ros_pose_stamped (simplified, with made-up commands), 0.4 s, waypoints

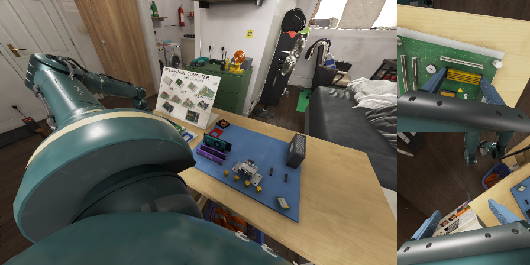R 328 -269 295, 1 1 -100, 0 100 1, 110. L 153 710 38, 0 0 -100, -31 95 0, 79. Base. Head 57 40. Camera 75 71 497, 42 64 -64, 84 -54 0
right_pose: {position: {x: 0.3285, y: -0.2685, z: 0.2951}, orientation: {x: 0.001, y: 1.000, z: 0.004, w: 0.005}}
right_gripper: {position: 0.1100}
left_pose: {position: {x: 0.1535, y: 0.7099, z: 0.0381}, orientation: {x: -0.154, y: 0.988, z: -0.001, w: 0.002}}
left_gripper: {position: 0.0786}
base: {forward: 0.0000, left: 0.0000, turn_left: 0.000}
head: {pan: 0.997, tilt: 0.698}

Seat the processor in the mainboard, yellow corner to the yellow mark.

left_pose: {position: {x: 0.1540, y: 0.7087, z: 0.0532}, orientation: {x: -0.151, y: 0.988, z: -0.001, w: 0.003}}
base: {forward: 0.0000, left: 0.0001, turn_left: 0.000}
